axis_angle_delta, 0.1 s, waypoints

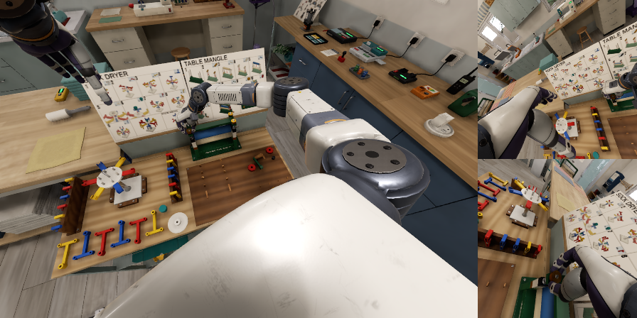R 664 -187 214, 0 0 -100, 68 73 0, 16, tips 15 30 124, 24 60 125, 6 62 125, -10 43 55, -22 42 51. L 562 -5 569, 0 0 -100, -100 0 0, 96, tips 15 12 123, 21 -106 124, 4 -106 125, -13 -107 122, -28 -104 102. Base. Head -39 57. Camera 103 -44 783, 42 -34 -84, -63 -78 0

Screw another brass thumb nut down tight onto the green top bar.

right position: 0.1 -0.1 -0.2; rotation: -0.01 0.00 -1.00 16.6; gripper: 0.2; thumb: 0.2 2.0 -0.6; index: -0.2 -0.8 -0.3; middle: 0.0 -0.9 -0.3; ring: 0.0 0.0 0.0; little: 0.0 0.0 0.0
left position: 0.1 0.0 -0.1; rotation: 0.25 0.93 0.26 0.1
base: 0.0 0.0 0.0
head: -1.0 -0.7
